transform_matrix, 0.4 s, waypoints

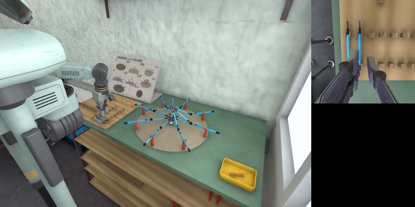R 504 143 75, 1 18 -98, 100 1 1, 14. Base. Camera 25 -530 562, 73 48 -50, 54 -84 -1
matrix: -0.008 1.000 0.007 0.504 0.983 0.006 0.182 0.143 0.182 0.009 -0.983 0.075; gripper: 0.014
base: 0.000 0.000 0.000

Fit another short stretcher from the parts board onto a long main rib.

matrix: -0.007 1.000 0.006 0.495 0.978 0.006 0.209 0.157 0.209 0.008 -0.978 0.060
